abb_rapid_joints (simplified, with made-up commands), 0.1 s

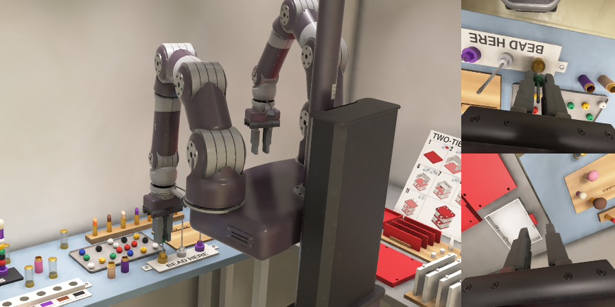R joints 24 11 38 96 0 35 0, 386 -337 240, -1 0 -100, 41 91 0, 26. L joints -23 40 34 97 0 9 15, 373 56 80, -1 0 -100, 14 99 0, 17. Torso joints 809. Base. Camera -883 1168 902, 64 -69 -33, -72 -69 5
T_ROB_R: MoveAbsJ [24.5,11.1,37.8,95.8,0.0,35.5,-0.3], v10, fine, tool0;
T_ROB_R: g_MoveTo 25.7;
T_ROB_L: MoveAbsJ [-23.0,39.6,34.0,97.4,-0.4,9.3,15.3], v10, fine, tool0;
T_ROB_L: g_MoveTo 16.5;
Set_torso [808.8];
Set_base [0.0,0.0,0.0];

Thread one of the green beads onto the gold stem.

T_ROB_R: MoveAbsJ [24.5,11.0,37.9,95.9,0.0,35.5,-0.3], v10, fine, tool0;
T_ROB_L: MoveAbsJ [-22.9,43.5,35.0,94.8,-0.4,6.7,15.3], v200, fine, tool0;
T_ROB_L: g_MoveTo 10.6;
